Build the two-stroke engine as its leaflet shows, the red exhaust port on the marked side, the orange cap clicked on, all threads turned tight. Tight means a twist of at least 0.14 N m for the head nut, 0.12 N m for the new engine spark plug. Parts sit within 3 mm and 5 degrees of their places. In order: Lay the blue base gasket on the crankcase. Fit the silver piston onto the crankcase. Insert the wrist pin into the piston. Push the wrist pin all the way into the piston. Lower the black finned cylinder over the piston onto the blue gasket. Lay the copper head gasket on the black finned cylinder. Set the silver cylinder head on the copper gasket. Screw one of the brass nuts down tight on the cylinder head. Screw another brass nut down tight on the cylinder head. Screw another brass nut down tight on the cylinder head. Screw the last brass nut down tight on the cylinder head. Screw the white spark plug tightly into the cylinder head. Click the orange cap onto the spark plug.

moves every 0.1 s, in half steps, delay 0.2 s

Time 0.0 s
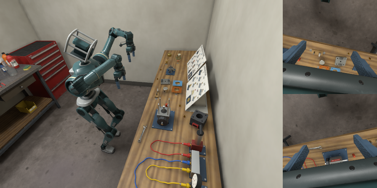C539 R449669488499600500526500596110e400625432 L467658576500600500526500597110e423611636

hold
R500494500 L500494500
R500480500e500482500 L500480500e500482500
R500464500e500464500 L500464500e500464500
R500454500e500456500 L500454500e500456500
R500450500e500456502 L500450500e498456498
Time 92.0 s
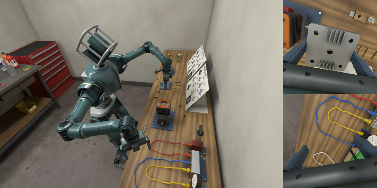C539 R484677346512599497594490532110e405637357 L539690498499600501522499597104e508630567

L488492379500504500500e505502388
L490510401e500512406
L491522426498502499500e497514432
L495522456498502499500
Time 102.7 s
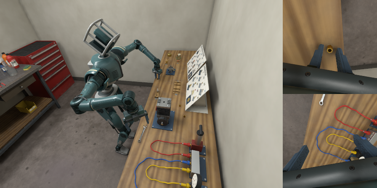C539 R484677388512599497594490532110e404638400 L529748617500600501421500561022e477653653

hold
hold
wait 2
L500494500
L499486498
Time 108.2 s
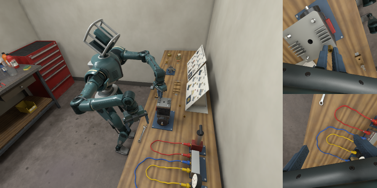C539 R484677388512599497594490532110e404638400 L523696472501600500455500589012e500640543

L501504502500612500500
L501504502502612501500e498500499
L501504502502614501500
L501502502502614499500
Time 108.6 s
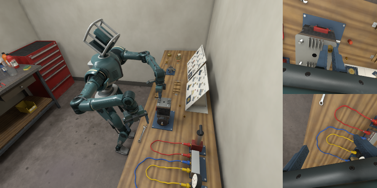C539 R484677388512599497594490532110e404638400 L523696472501600500536500593012e500641543

L501502502502612499500
L501502502502612499500
L501502502502612499500e499500498
L501502502502612499500
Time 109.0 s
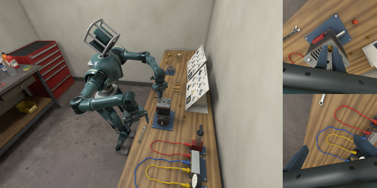C539 R484677388512599497594490532110e404638400 L523696472501600500594499535012e500641543

L501502502502612499500
L501502502502610499500
L501502502502612499500e499498496
L501502502502612499500
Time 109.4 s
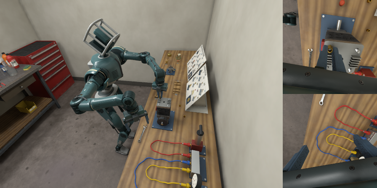C539 R484677388512599497594490532110e404637400 L523696472500600501589500454012e500642543

L501502502502612499500
L501502502501612502500
L501502502501612502500e500500500
L501502502502610499500
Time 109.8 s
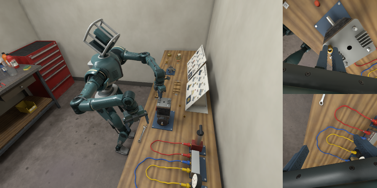C539 R484677388512599497594490532110e404638400 L523696472501600501524501403012e500643543

L501502502502610499500
L501502502500612500500
L501502502500604500500e502498499
L501502502502566499500
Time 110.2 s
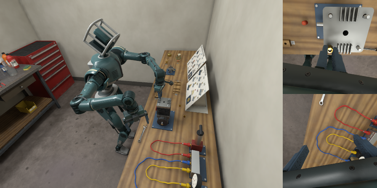C539 R484677388512599497594490532110e404637400 L523696472501600501445501417012e500643543

L501502502502524499500
hold
hold
L501502502500500500510
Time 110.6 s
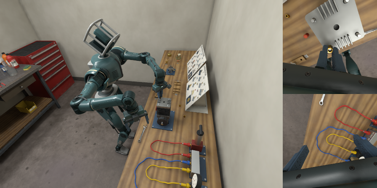C539 R484677388512599497594490532110e404638400 L523696472501600501417501445012e500643543

L501502502500500500508
hold
hold
L499498498
L499490498
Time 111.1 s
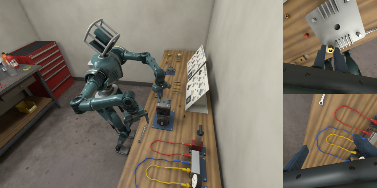C539 R484677389512599497594490532110e404638400 L523696472501600501416501445020e500643544

L499482498502492499500
L499488498502454499500
L499496498500416500500
L501500502500396500500
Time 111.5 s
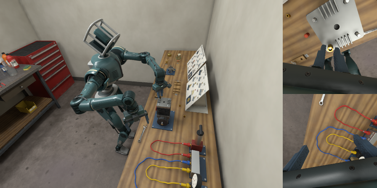C539 R484677389512599497594490532110e404638400 L523694472501600501418502443020e500642543

L501500502500392500500e499494504
L500500500499392498500
L500500500499394498500
L500500500500394500500
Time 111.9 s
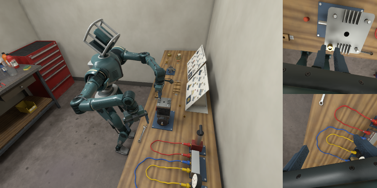C539 R484677388512599497594490532110e404638400 L523694472500600502475502403020e499642542

L502500499500392500500e498494499
L500500500499392498500
L500500500499392498500
L500500500500394500500
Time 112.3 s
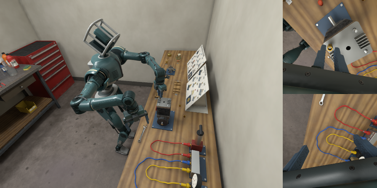C539 R484677388512599497594490532110e404637400 L523694472500600502561501420020e499641542

L500500500500394500500e498494499
L500500500499394498500
L500498500499392498500
L500500500498392501500
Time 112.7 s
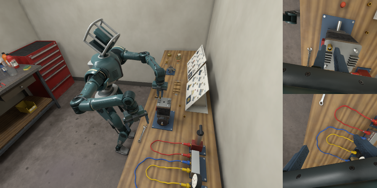C539 R484677388512599497594490532110e404638400 L523694472500600502598500478020e499641542

L500502500500392500500e498496501
L500502500500394500500
L499498498499392498500
L500500500499392498500e499494498
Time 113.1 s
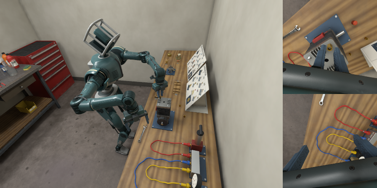C539 R484677388512599497594490532110e404638400 L523694472500600501583499555020e499640542

L500500500500392500500
L500500500500392500500
L500500500499394498500e499492502
L500500500499394498500
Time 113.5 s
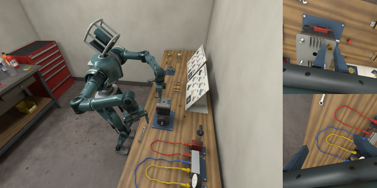C539 R484677388512599497594490532110e404638400 L523694472500600501507498600020e499639542

L500498500498392501500
L500500500498392501500
L500502500499402498500e499492502
L500508500500438500500
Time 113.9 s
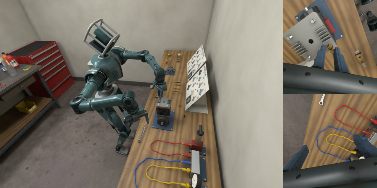C539 R484677388512599497594490532110e404638400 L523694472501600501441499580020e499638542

L500512500500478500500
L500510500
hold
L501502502
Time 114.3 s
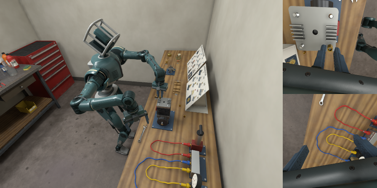C539 R484677388512599497594490532110e404638400 L523695472501600501410500544020e499638542

L501502502500500500480
L500500500
hold
hold
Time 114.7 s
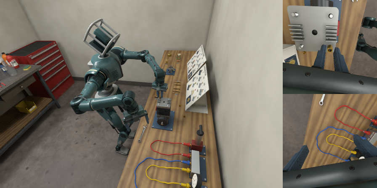C539 R484677388512599497594490532110e404638400 L523696472501600501410500544016e499638543

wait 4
L499498498
hold
hold
L499498498500544500500
L499498498500590500500
L499498498501608502500e499504496
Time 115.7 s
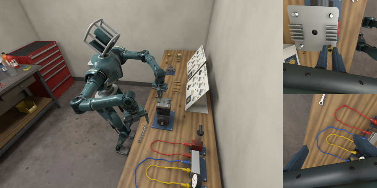C539 R484677389512599497594490532110e404638400 L523696472501600501410500544012e499638542

L499498498501608502500
L499498498501608502500
L499498498501608502500e498500501
L499498498500610500500
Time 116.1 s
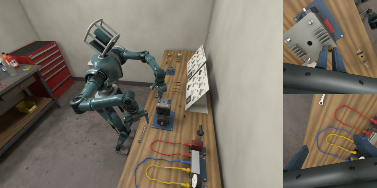C539 R484677389512599497594490532110e404638400 L523696472501600502462499593012e499640542

L498498499500610500500
L498498499501608502500
L498498499501606502500e499500496
L498498499501608502500
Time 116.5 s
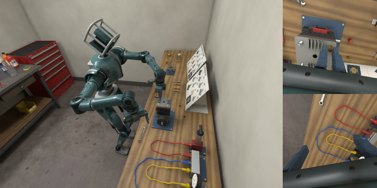C539 R484677388512599497594490532110e404638400 L523696472501600501542498591012e499640542

L499498498501608502500
L500498500501608502500
L500498500500606500500e501498502
L500498500500606500500
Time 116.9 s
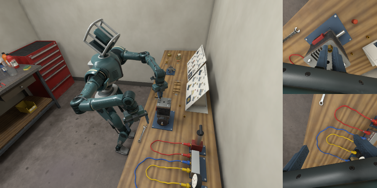C539 R484677389512599497594490532110e404638400 L523696472500600502595499533012e499641542

L500498500500608500500
L500498500501610502500
L500498500501608502500e499498496
L500498500500608500500
